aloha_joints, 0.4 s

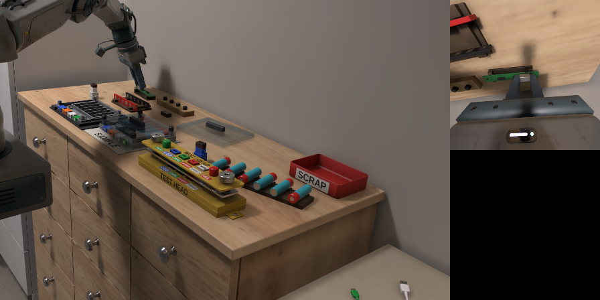R joints -29 71 21 40 -40 60 -119, 710 406 934, 33 -6 -94, 18 98 0, 21. Torso joints 585. Base. Camera -175 -923 1336, 65 67 -36, 74 -67 7
[-0.508, 1.241, 0.371, 0.707, -0.690, 1.049, -2.069, 0.19, 0.585, 0.000, 0.000, 0.000]

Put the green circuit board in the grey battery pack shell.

[-0.502, 1.186, 0.374, 0.752, -0.683, 1.062, -2.065, 0.00, 0.585, 0.000, 0.000, 0.000]
